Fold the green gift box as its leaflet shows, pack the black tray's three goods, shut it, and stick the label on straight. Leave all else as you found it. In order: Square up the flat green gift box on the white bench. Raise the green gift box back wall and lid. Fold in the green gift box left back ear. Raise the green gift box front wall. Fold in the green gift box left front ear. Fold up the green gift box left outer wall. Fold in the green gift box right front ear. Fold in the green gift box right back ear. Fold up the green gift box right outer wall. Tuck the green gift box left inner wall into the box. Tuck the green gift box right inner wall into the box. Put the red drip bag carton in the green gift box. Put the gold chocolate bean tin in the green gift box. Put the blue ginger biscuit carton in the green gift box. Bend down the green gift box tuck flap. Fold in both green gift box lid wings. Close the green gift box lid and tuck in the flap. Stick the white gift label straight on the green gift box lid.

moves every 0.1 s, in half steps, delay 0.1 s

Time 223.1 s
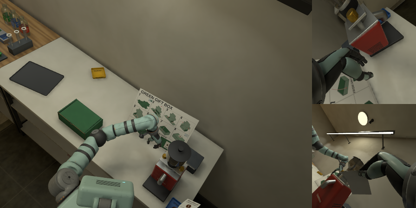C550 R597801329469535588489406533000t511535604i514543605m504545605e571839237 L558822434477597508409476533031t513482605i518439605m504439606e481795419

hold
hold
hold
R496498499
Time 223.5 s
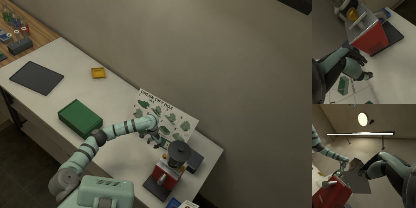C550 R597801329468535588489406533000t511535604i514543605m504545605e571839237 L558822434477597508409476533031t513482605i518439605m504439606e481795419

hold
R496500501
hold
R496498499
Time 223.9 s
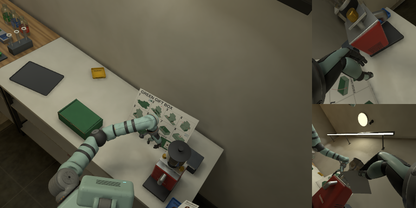C550 R597802329468534588489406533000t511535604i514543605m504545605e571839237 L558822434477597508409476533031t513482605i518439605m504439606e481795419

hold
hold
B500502500
B499507500
R496496501 B498514500
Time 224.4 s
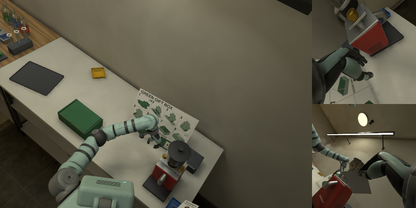C550 R597802329468534588489406533000t511535604i514543605m504545605e569839237 L558822434477597508409475533031t513482605i518439605m504439606e480795420

B497522500
R489494503501500498500 B496530500
B496536500
B495542499
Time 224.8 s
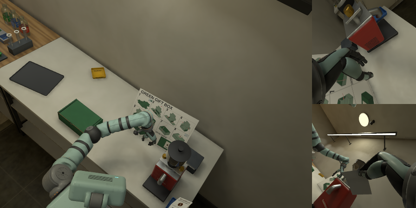C550 R585801335468534588488406532000t511535604i514543605m504545605e558839243 L546822440477597508409476533031t513482605i518439605m504439606e469795426

B494549499
B493554500
B493558500
B492563499
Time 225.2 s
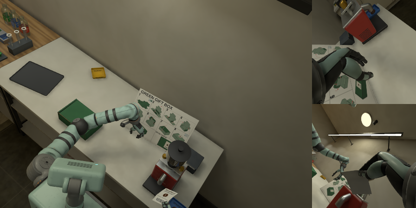C550 R564802346468534588489406532000t511535604i514543605m504545605e537839254 L526822451477597508409476533031t513482605i518439605m504439606e449795437

B492566499
B491568500
B491569500
B491570499
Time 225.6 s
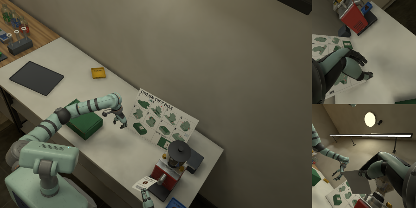C550 R541802358468534588489406532000t511535604i514543605m504545605e518839264 L502822463477597508409476534031t513482605i518439605m504439606e429795447

B491570499
B491569500
Rt504515494i502487495m500496498 B492568500
B492565500
